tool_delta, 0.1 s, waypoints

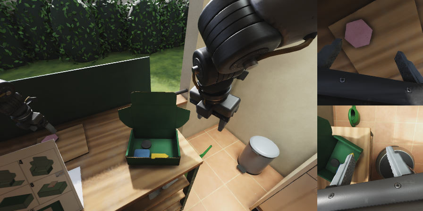R 158 300 298, 23 95 21, 67 0 -74, 60. L -579 531 462, 3 98 18, 99 0 -15, 101. Base. Head 3 39. Camera 1512, 0 63 78, 100 0 0

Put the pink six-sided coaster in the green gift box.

R500500501500501501500 L498467498500500501500 B500500499 E495500
